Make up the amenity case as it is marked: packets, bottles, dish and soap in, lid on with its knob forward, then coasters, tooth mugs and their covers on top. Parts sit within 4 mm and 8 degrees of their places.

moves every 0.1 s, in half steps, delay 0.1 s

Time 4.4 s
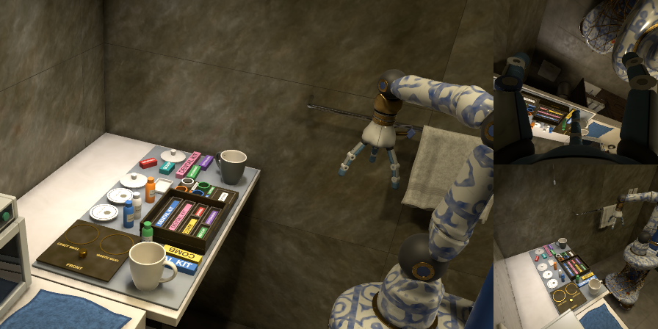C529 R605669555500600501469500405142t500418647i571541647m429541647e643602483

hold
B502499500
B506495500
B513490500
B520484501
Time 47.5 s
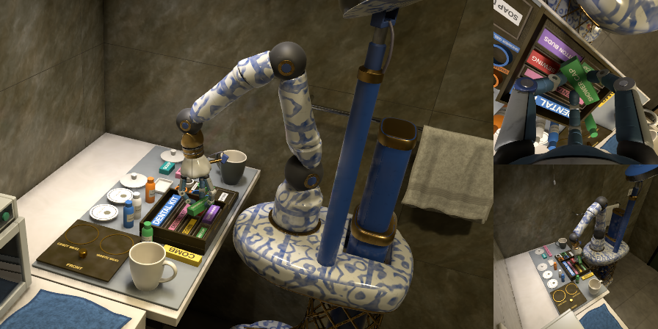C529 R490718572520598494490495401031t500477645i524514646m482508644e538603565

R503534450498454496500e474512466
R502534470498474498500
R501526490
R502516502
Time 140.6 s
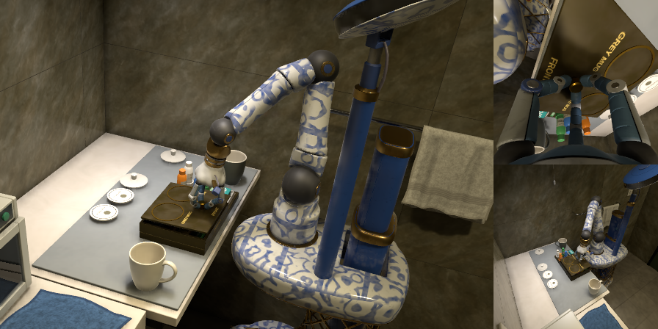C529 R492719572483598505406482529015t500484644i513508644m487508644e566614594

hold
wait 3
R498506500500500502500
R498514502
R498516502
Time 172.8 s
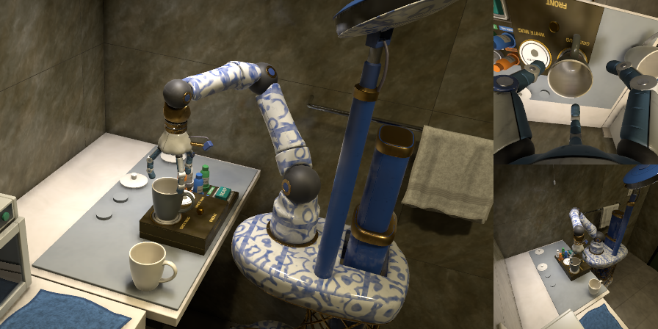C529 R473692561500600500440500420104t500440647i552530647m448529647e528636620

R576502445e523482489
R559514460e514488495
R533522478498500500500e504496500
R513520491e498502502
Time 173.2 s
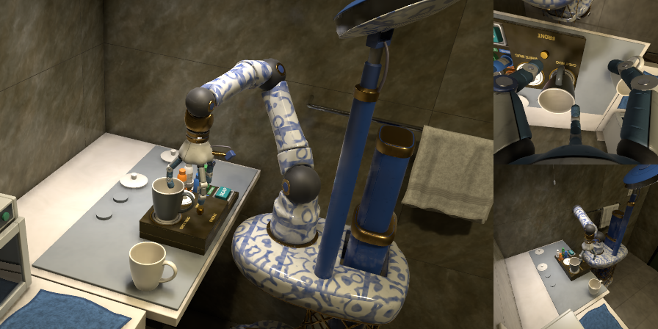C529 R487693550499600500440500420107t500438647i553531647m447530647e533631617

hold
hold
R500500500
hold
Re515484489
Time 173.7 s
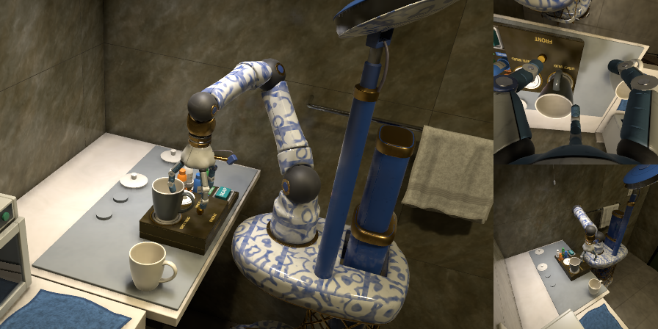C529 R487695550499600499440499420108t500438647i553531647m447530647e533631618

Re542460467
Re562444446
Re564446436
Re559452432
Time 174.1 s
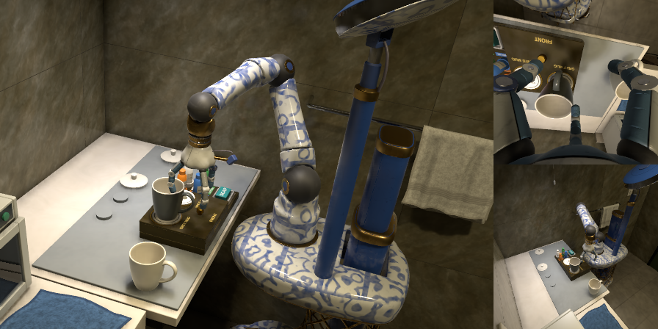C529 R487696550500600499440499420108t500438647i553531647m447530647e541624611

Re555458429
R500500500500502500500e549466429
Re540474432
Re532480440
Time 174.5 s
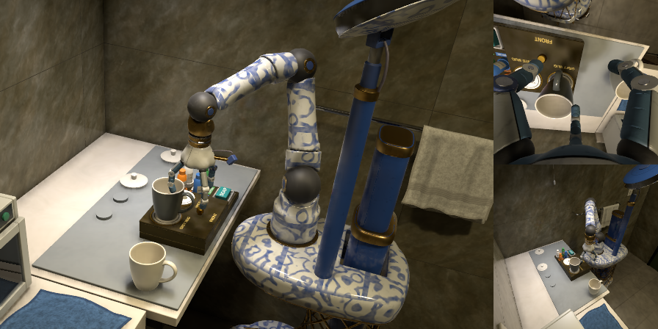C529 R487695550499600499439499420108t500438647i553531647m447530647e552615596

hold
hold
R500500502
hold
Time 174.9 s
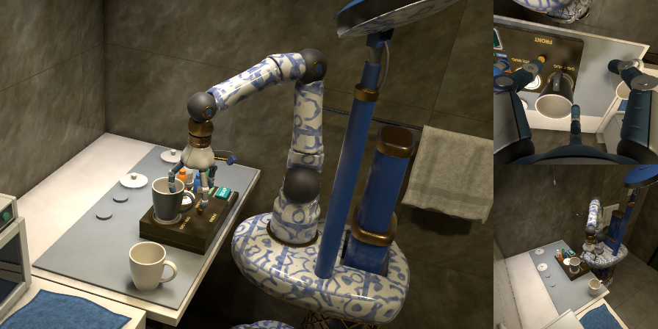C529 R487695550499600499439499421108t500438647i553531647m447530647e556612588

R500500500
R498500498
R493502490
R486506475
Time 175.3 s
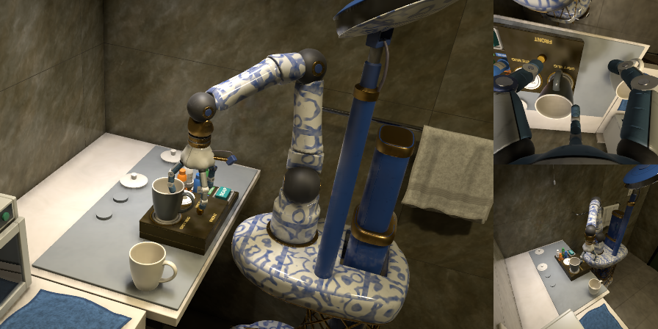C529 R487696549499600499439499421108t500438647i553531647m447530647e556612588

R475510456
R464514440
R455516427e493510323
R449518421
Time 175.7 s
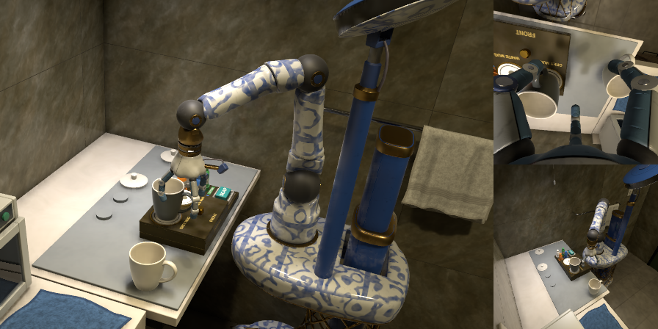C529 R481698539500600500439500420108t500438647i553531647m447530647e554611569

R445522420
R447522420
R449522419
R453526423e458544429
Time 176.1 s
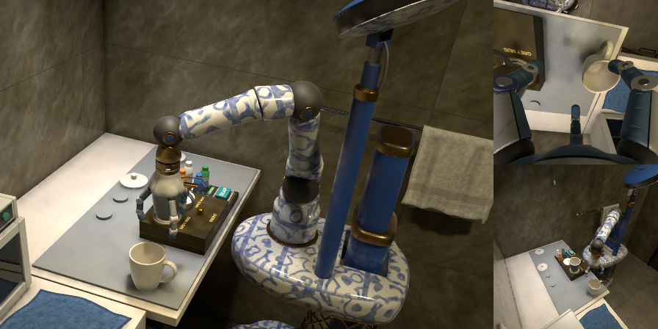C529 R469703521500600500440500420108t500438647i553531647m447530647e548618539

R462538439e464542442
R473542458
R487532479498502502500
R496520494
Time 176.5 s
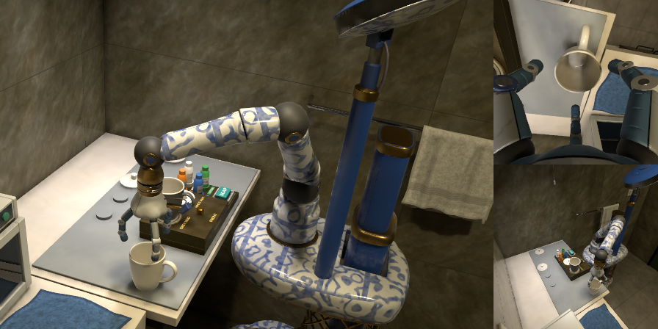C529 R462710510500600500440500420108t500438647i553531647m447530647e540627526

R500510500
R500506502
R502504502
hold
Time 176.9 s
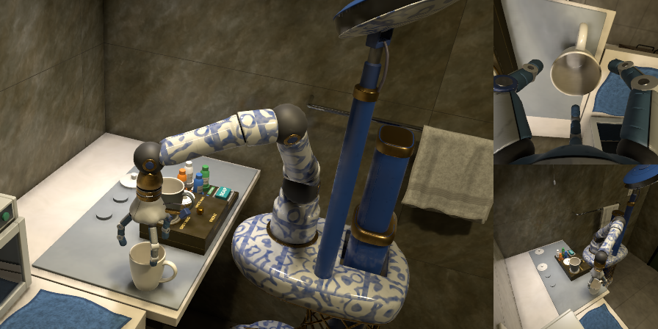C529 R462713509499600500439499421108t500438647i553531647m447530647e539628525

R500500500
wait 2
R500512500500498500500
R500524500500496500500
R500530498
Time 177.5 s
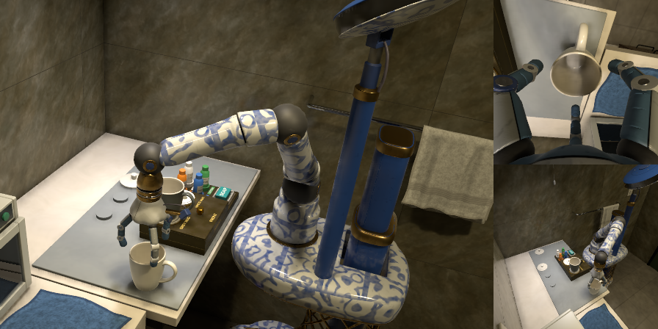C529 R462714509499600500439499420108t500438647i553531647m447530647e539628525

R500528500t500502500i499499500m501500500
R500526500
R502522500
R502512500
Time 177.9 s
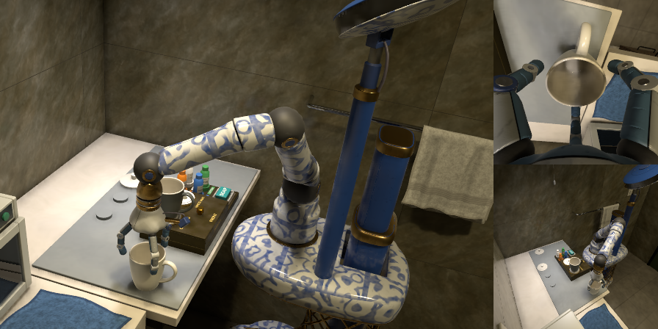C529 R462720509500600500440499420106t500439647i553531647m447530647e537630523

hold
R500500502
Rt500502500i499499500m502499500
Rt500507500i494496500m506496500
Rt500511500i491495500m510494500
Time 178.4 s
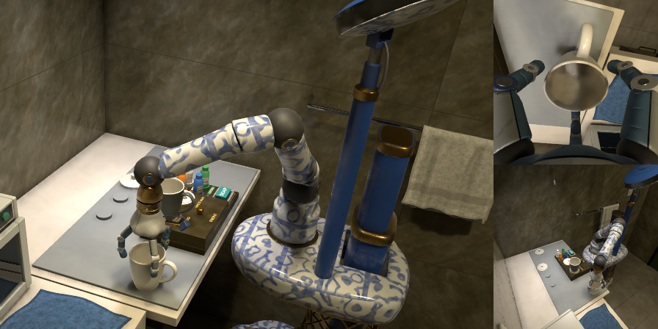C529 R462722509499600500440499420105t500440647i552530647m448530647e537630523

Rt500509500i491495500m510494500
Rt500506500i491495500m508495500
Rt500492500i500500499m500500499
Rt500501500i491495499m509495499
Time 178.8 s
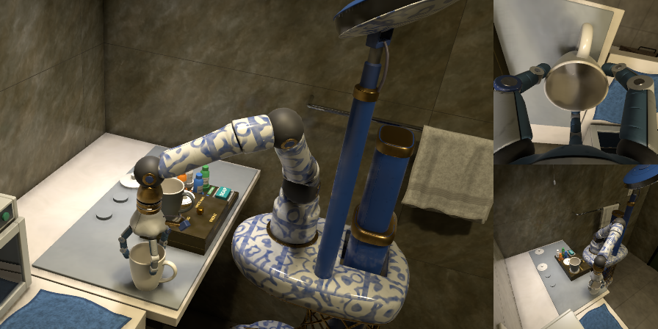C529 R462722509499600500440499420086t500449647i544526647m456525647e537630523

Rt500510499i481489496m520489496
Rt500520497i473485493m527485493
Rt500517498i474486494
hold
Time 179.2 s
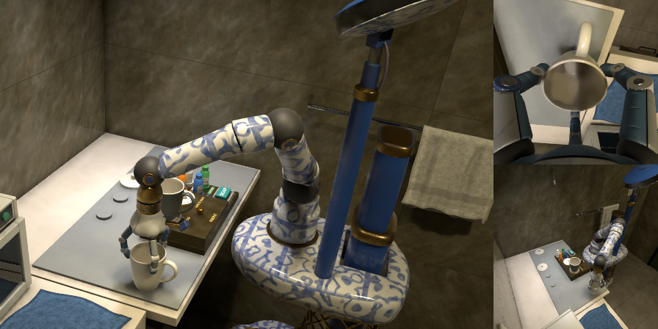C529 R462722509499600500440499420082t500449647i543523646m458523646e537630523

R500498500
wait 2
R500474500
R500448500e511488511
R500420500e515482517
R500402502e515480523
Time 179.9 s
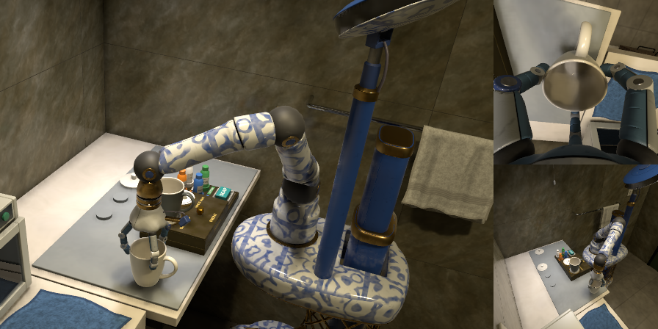C529 R462717509499600500440499420082t500449647i543523646m458523646e538629524

R501394516e514476531
R504398532
R507408551
R508418567
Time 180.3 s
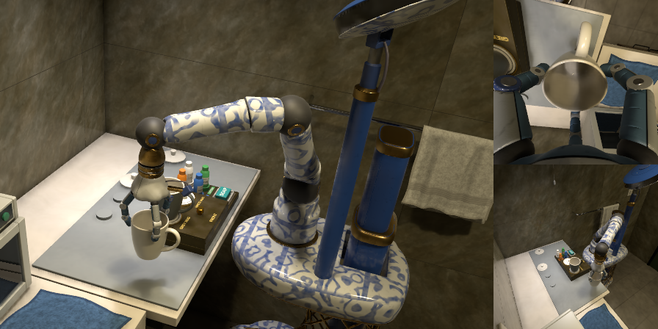C529 R462696513499600500440499420082t500449647i543523646m458523646e542623531

R511430581
R512440587e517474553
R514446593i474487494m526488494e517478553
R514452595e516480557
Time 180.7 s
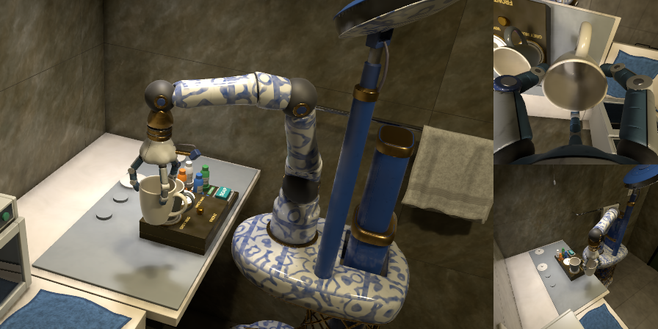C529 R465680529499600499440499420082t500449647i543523646m458523646e545617543

R514454597e514482559
R514454595e514484555
R514452595
R514452597
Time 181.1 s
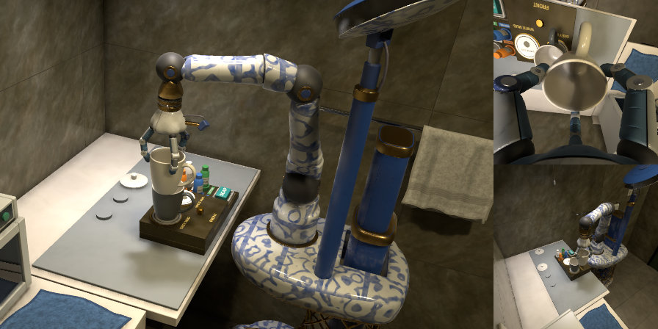C529 R468670550499600499440499420082t500449647i543524646m458523646e549613556

R514454597
R512456597
R512462599
R514478599500502498500
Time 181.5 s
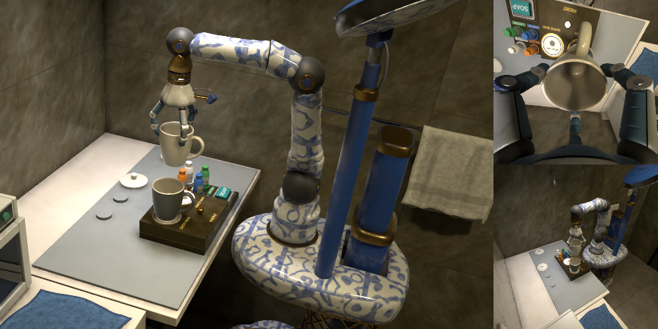C529 R471661571499600499440499420082t500449647i543524646m458523646e552611566

R514514589
R511550573
R507580543502500500500
R503596516
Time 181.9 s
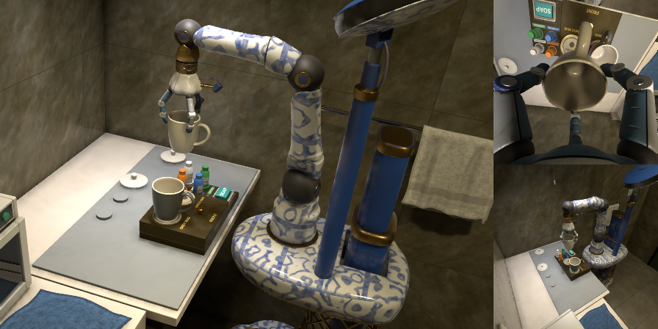C529 R474663590500600499439499420082t500449647i543524646m458523646e552611569

R500604500
R500606498e486502475
R500598498e476504460
R500586498e471508458
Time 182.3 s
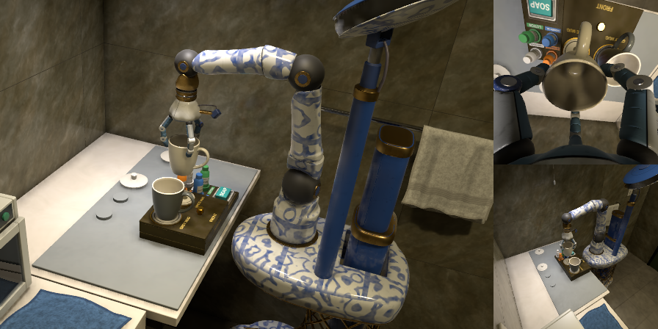C529 R474686592500600499440499420082t500449647i543524646m458523646e551611568

R500560500
R500532500
R500514500
R500508500
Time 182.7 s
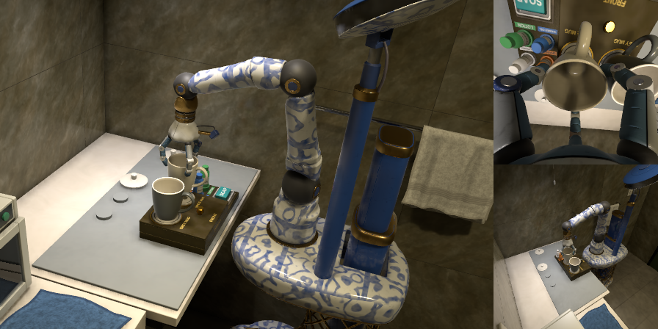C529 R474699592500600500439499420082t500449647i543524646m458523646e546613562

hold
R500500500
hold
hold
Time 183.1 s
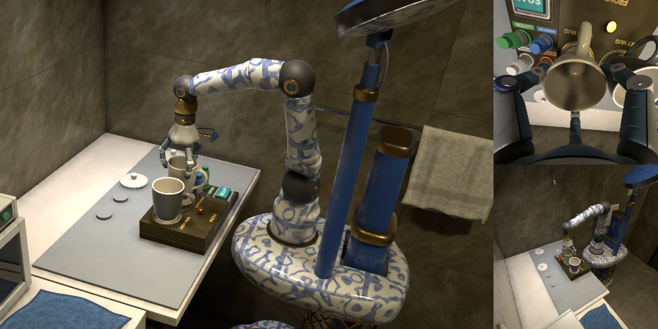C529 R474701592500600500440499420082t500449647i543524646m458523646e545613561

hold
R502508498
R504516496500498500500
R504518496
R502516498i474488494m526489494
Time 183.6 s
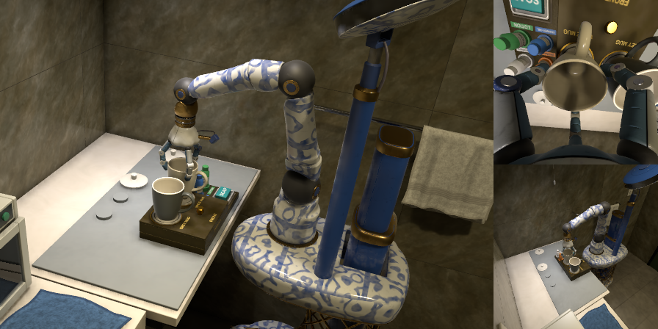C529 R475703592500600500440500420082t500449647i543524646m458523646e545613561

hold
hold
hold
R500500500t500512499i480491496m520491496
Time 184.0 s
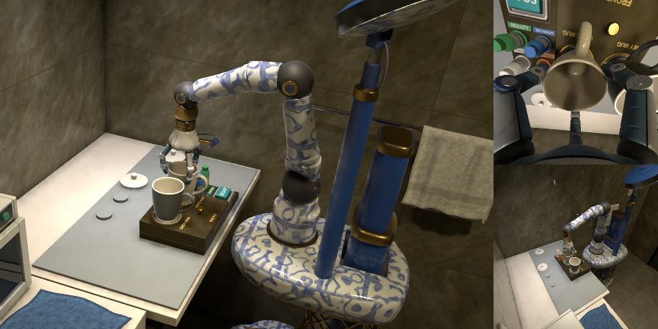C529 R475705591500600500440500420082t500449647i543524646m459523646e544613560

Rt500504500i493497500m507497500
Rt500499500i501500500m499500500
Rt500499500i501500500m499501500
Rt500498500i501500500m499501500
Rt500498500i501501500m499501500
Rt500494500i505503500m494503500
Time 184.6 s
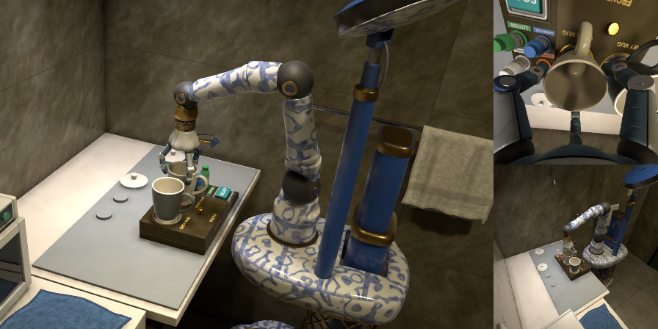C529 R475705591500600500440500420087t500447647i545525647m456525647e544613560

Ri507505500m492504500
Ri505503500m494504500
Rt500499500
R500498500
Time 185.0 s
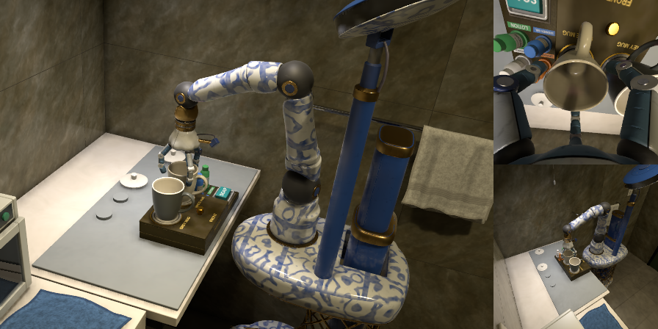C529 R475705591500600500440500420101t500441647i551529647m449529647e544613560

R500484500
R498464500
R496438504
R489424511t500504500i497499500m502499500e511496511
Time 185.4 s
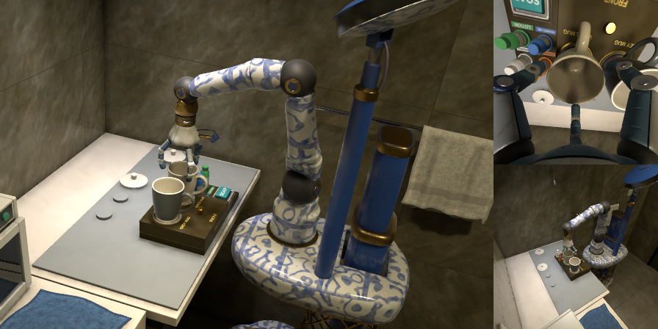C529 R475700591500600500440499420101t500441647i551529647m449529647e546612562

R468440532500504500500t500510500i493496500m507496500e462512469
R443468550500508500500t500512500i489494500m510494500e411528448
R428502561500508500500i490494500m510494500e384542462
R427528569500508500500t500505500i490494500m510494500
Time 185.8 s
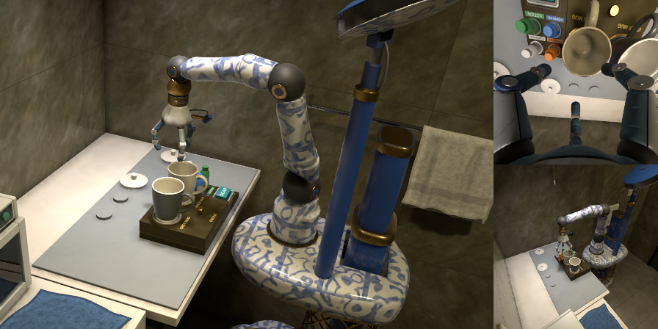C529 R466689599499600500437499422083t500452647i543525647m457525647e539615559

R431544570500508500500t500507500i490494500m510494500
R432548566500508502500t500511500i489494500m511494500
R432548566502508502500t500512500i489494500m511494500
R434548566502508502500t500512500i491495500m510495500e419560539
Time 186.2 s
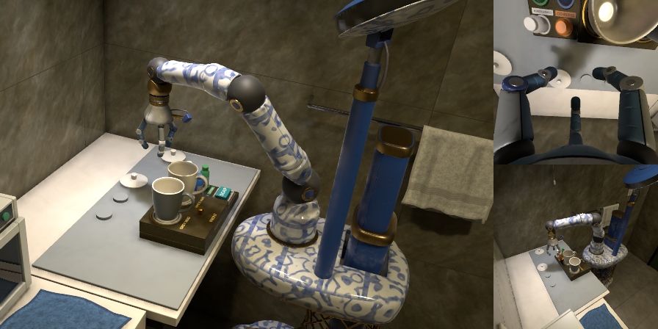C529 R451698613500600499433500426058t500462647i531518647m469518647e515626560

R434552564500508502500t500506500i495497500m505497500e425566543
R436558560500508504500t500505500i497498500m503498500
R442568554502508504500t500505499i493496498m506496498
R451576547502506502500t500502500i499499500m501499500
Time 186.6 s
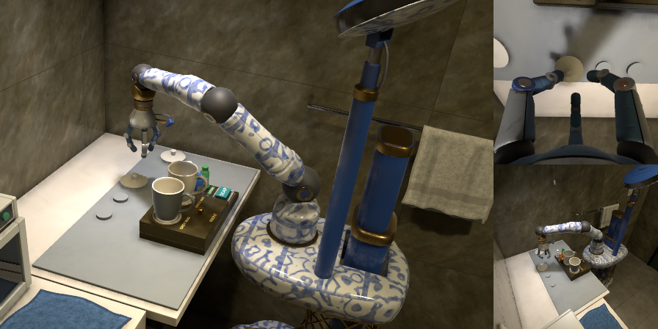C529 R438709627500600499429500430040t500471647i524514647m476514647e499640571

R466582534500504502500
R479578521
R491554509i501501500
R496532502e490516493
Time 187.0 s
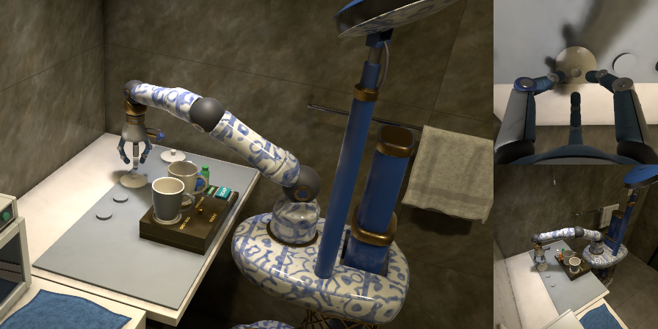C529 R431726633500600499427499431038t500473647i523513647m477513647e491651579

R500516500e495508492
R500508500
R500504502
hold
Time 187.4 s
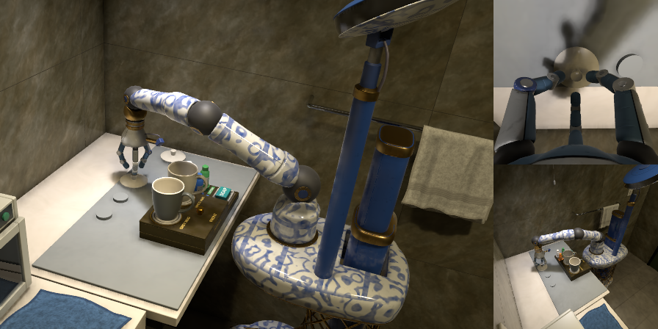C529 R431729633499600499427499431038t500473647i523513646m477513647e490653578

hold
hold
R502514498
R502528496t500502500i499499500m502499500
R500532496502500498500t500504499i496498499m505498499
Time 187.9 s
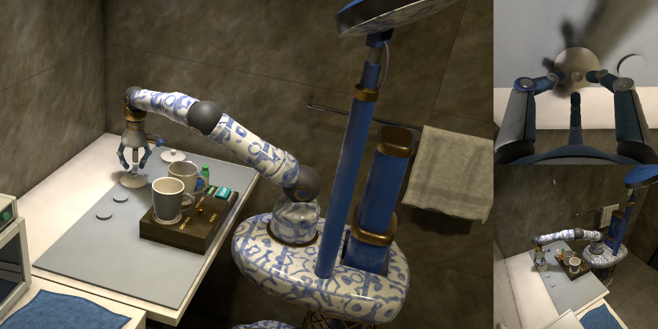C529 R431730633499600499427499431038t500473647i523513646m477513647e489654578

R500528498t500502500i499499500m501499500
R500516500
hold
hold
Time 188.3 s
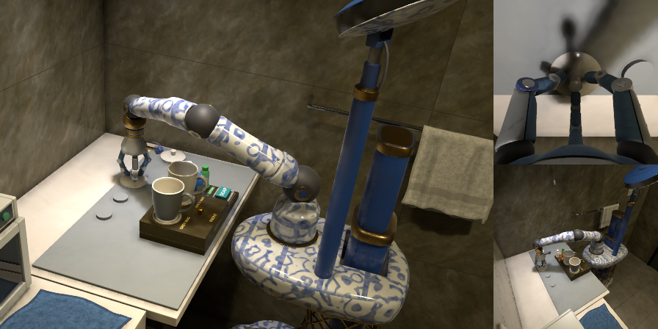C529 R431736633500600500427500431033t500475647i521512646m479512646e488656577

Rt500503500i498499500m503499500
Rt500509500i493496500m507496500
Rt500504500i497499500m503499500
Rt500504498i494497498m506497498
Rt500502500i499499500m502499500
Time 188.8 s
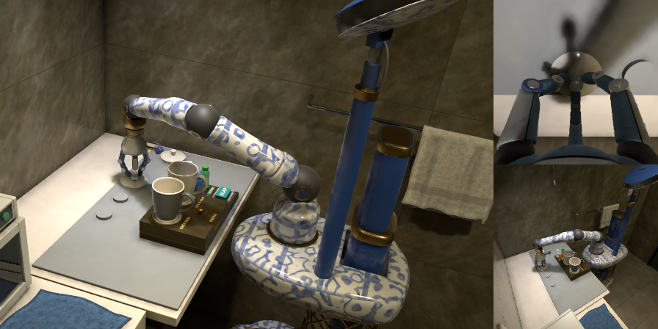C529 R431736633500600500427500431023t500481647i518510646m483510647e488656577

Rt500504500i497498500m504498500
Ri498499501m499501501
Rt500499500i497498500
Rt500503498i497498498m505497497
Rt500506497i493496496m510494496
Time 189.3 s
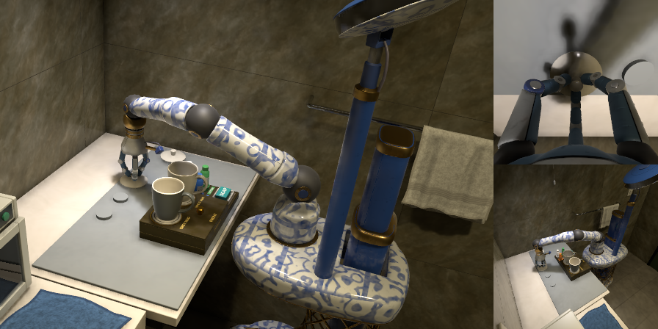C529 R431736633500600500427500431020t500483647i515509647m484510647e488656577

Rm508495496
Ri493496496m508495496
hold
Rt500506497
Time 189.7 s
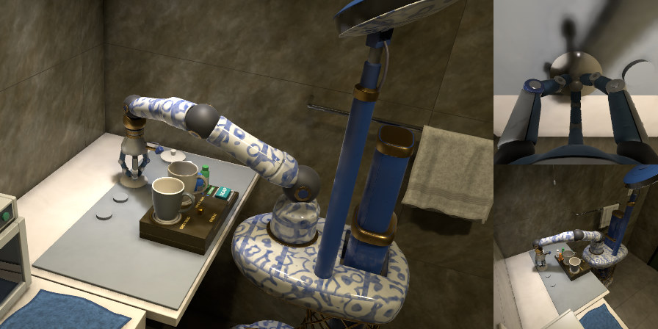C529 R431736633500600500427500431017t500484646i515508646m486508646e488656577

Ri493497497
R500494500
R500474500
R500448500
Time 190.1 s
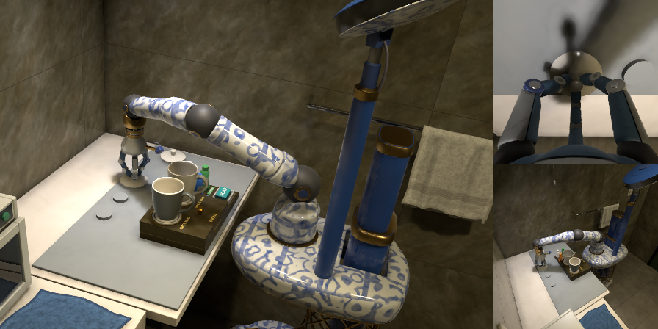C529 R431735633500600500427500431017t500484646i515508646m486508646e488656577

R500418500
R500398498t500507498i492496496m509495496e518472505
R502390496t500508497i491495495m510494495e518472505
R505390488498500500500i489495494m511493494e520472503
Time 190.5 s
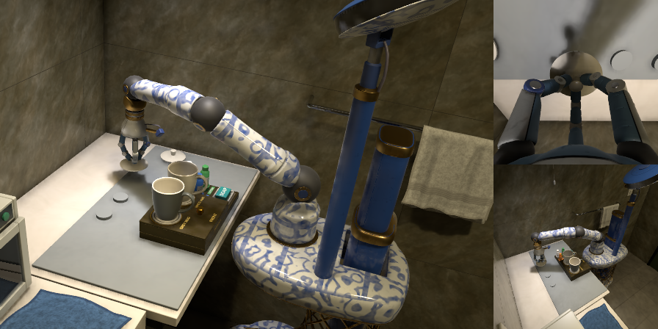C529 R431717633500600501427500432017t500484646i515508646m486509646e491650578

R516400469t500508496
R530412446i490495495m512493494
R541432424
R548450413
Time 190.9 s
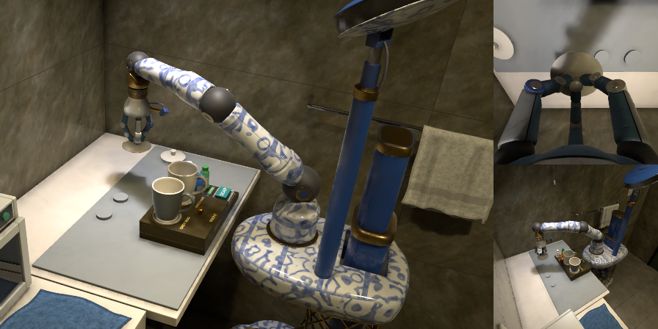C529 R436697624499600500427499432016t500485646i514508645m486509646e498641574

R550466405
R552476403e571450430
R554480401500500498500e574456437
R555482399
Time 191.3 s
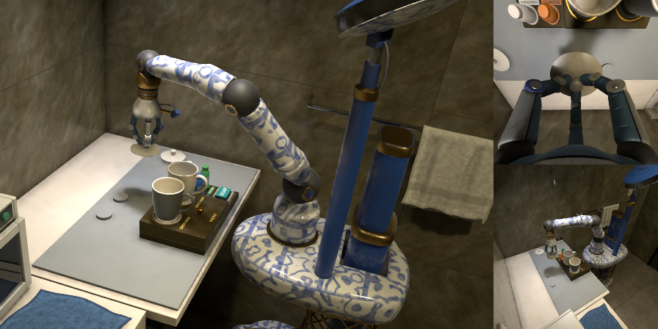C529 R446690604499600500427499432016t500485646i514508645m486509646e512628559

R554484401
R554484401
R552482401e583470483
R552484403500500498500
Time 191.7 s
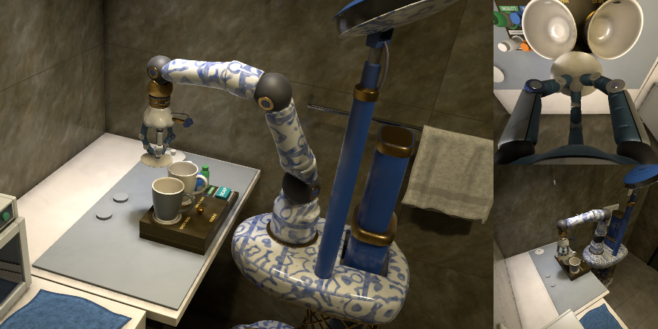C529 R458686583499600500427499432016t500485646i514508645m486509646e531619551

R548502411
R541518426
R525526456
R511524485
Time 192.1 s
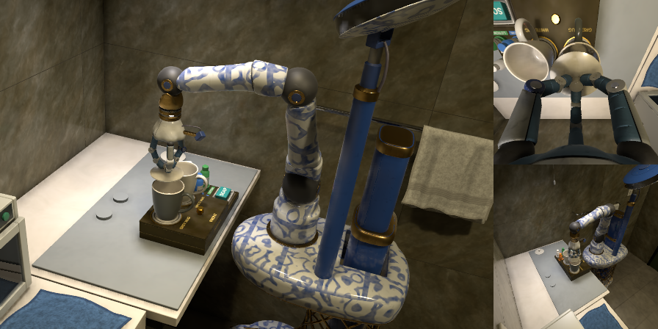C529 R467687565499600500427500432016t500485646i514508645m486509646e546614552

R502518498
R500510500
hold
R500500500
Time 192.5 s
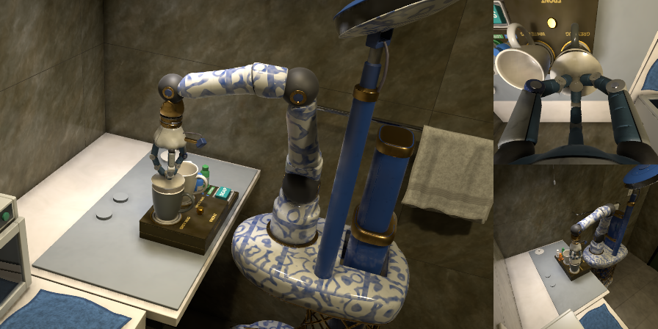C529 R467691565500600500427500432016t500485646i514508645m486509646e546614551

hold
hold
R500510502
R500518504
R500518502
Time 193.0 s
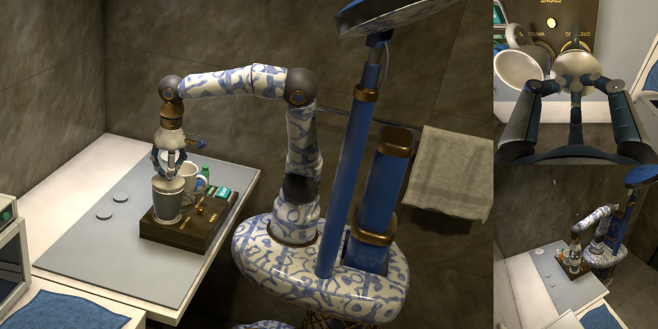C529 R467693565500600500427500432016t500485646i514508645m486509646e546614551

R500514500
R500508500
hold
hold
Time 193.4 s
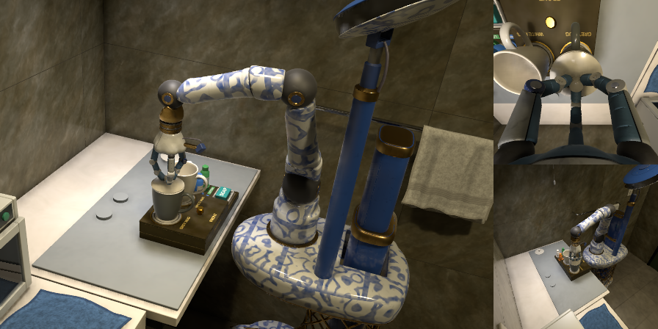C529 R467695565500600500427500432016t500485646i514508645m486509646e545615550

R500502500t500504498i495497498m506497497
Rt500501500i499500500m501500500
Rt500499500i501501500m499500500
Rt500498500i501501500m499501500
Rt500498500i502501500m498501500
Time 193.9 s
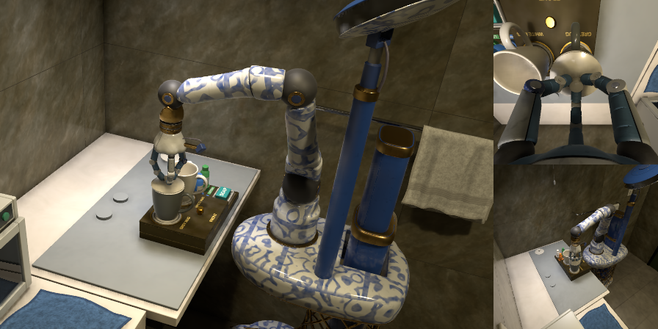C529 R467695565500600500427500432018t500484646i515509646m485509647e545615550

Rt500497500i502501500m498501500
Rt500494500i505503500m495502500
Rt500494500i504502500
hold
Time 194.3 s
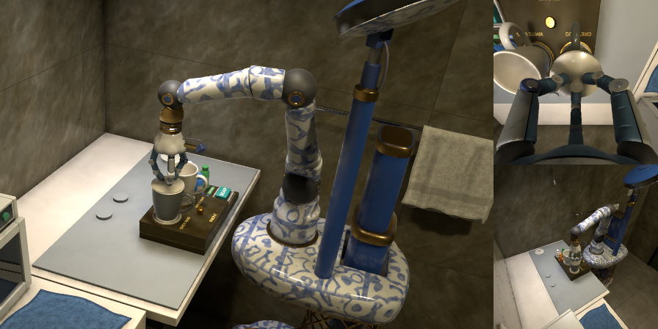C529 R467695565500600500427500432027t500479646i519511646m482511646e545615550

Rm498501500
R500490500
R500476500i501501500e504498498
R499456510
